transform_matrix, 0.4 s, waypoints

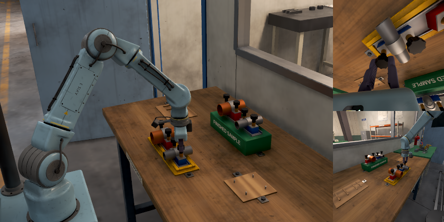R 544 84 89, 0 0 -100, 35 94 0, 24. Base. Camera 99 -1048 774, 30 86 -41, 93 -35 -6
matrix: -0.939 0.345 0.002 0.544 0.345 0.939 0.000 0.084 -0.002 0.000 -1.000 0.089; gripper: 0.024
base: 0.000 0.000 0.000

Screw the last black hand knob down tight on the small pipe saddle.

matrix: -0.286 0.958 0.002 0.550 0.958 0.286 -0.002 0.076 -0.002 0.002 -1.000 0.090; gripper: 0.017
